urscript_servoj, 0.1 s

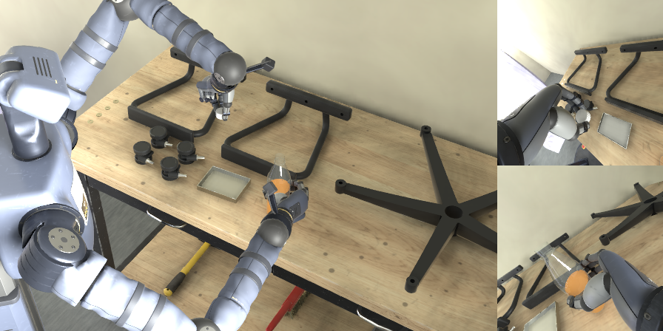R joints 56 29 -66 88 -99 23 -125, 604 62 992, -14 92 -38, 99 15 0, 53, tips 15 9 125, 21 77 125, 4 77 125, -12 76 122, -27 75 110. L joints 137 21 -127 95 117 -108 152, 484 200 1158, 0 -1 -100, 17 -99 1, 21, tips 15 -27 124, 24 -62 126, 7 -63 125, -10 -43 56, -22 -42 51. Torso joints 699. Camera 247 -1135 2211, 16 72 -67, 97 -23 0
servoj([0.9785, 0.5048, -1.1501, 1.5303, -1.7365, 0.4073, -2.1753]) # right
rq_move(114) # right
set_thumb([0.015, 0.009, 0.125]) # right
set_index([0.021, 0.077, 0.125]) # right
set_middle([0.004, 0.077, 0.125]) # right
set_ring([-0.012, 0.076, 0.122]) # right
set_little([-0.027, 0.075, 0.110]) # right
servoj([2.3874, 0.3706, -2.2144, 1.6543, 2.0336, -1.8858, 2.6600]) # left
rq_move(200) # left
set_thumb([0.015, -0.027, 0.124]) # left
set_index([0.024, -0.062, 0.126]) # left
set_middle([0.007, -0.063, 0.125]) # left
set_ring([-0.010, -0.043, 0.056]) # left
set_little([-0.022, -0.042, 0.051]) # left
set_torso([0.699])

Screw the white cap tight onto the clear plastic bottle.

servoj([1.0057, 0.4910, -1.1522, 1.5811, -1.7916, 0.4379, -2.0932]) # right
rq_move(156) # right
set_thumb([0.016, 0.028, 0.123]) # right
set_index([0.021, 0.066, 0.124]) # right
set_middle([0.004, 0.071, 0.124]) # right
set_ring([-0.012, 0.073, 0.121]) # right
set_little([-0.027, 0.073, 0.110]) # right
servoj([2.3948, 0.4147, -2.2014, 1.6715, 2.0404, -1.8638, 2.6547]) # left
rq_move(240) # left
set_thumb([0.020, -0.062, 0.109]) # left
set_index([0.021, -0.043, 0.118]) # left
set_middle([0.006, -0.046, 0.117]) # left
set_ring([-0.010, -0.042, 0.056]) # left
set_little([-0.021, -0.041, 0.052]) # left
